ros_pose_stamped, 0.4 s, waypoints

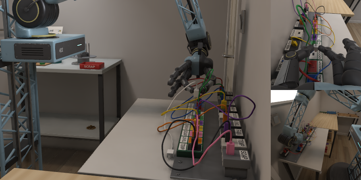R 674 -2 115, -2 -85 -53, -100 3 0, 12, tips 0 -19 176, 30 95 176, 0 17 178, -30 95 176. Base. Camera 673 -1274 394, -17 96 -22, 98 18 0
pose: {position: {x: 0.6738, y: -0.0020, z: 0.1146}, orientation: {x: 0.611, y: -0.627, z: 0.338, w: 0.345}}
gripper: {position: 0.0120}
thumb: {thumb_x: 0.0000, thumb_y: -0.0185, thumb_z: 0.1758}
index: {index_x: 0.0303, index_y: 0.0946, index_z: 0.1761}
middle: {middle_x: 0.0000, middle_y: 0.0168, middle_z: 0.1781}
ring: {ring_x: -0.0303, ring_y: 0.0948, ring_z: 0.1764}
base: {forward: 0.0000, left: 0.0000, turn_left: 0.000}

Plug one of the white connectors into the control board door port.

pose: {position: {x: 0.6798, y: -0.0026, z: 0.0819}, orientation: {x: 0.606, y: -0.620, z: 0.350, w: 0.356}}
gripper: {position: 0.0002}
thumb: {thumb_x: 0.0000, thumb_y: -0.0080, thumb_z: 0.1718}
index: {index_x: 0.0303, index_y: 0.0952, index_z: 0.1761}
middle: {middle_x: 0.0000, middle_y: 0.0008, middle_z: 0.1716}
ring: {ring_x: -0.0303, ring_y: 0.0943, ring_z: 0.1765}
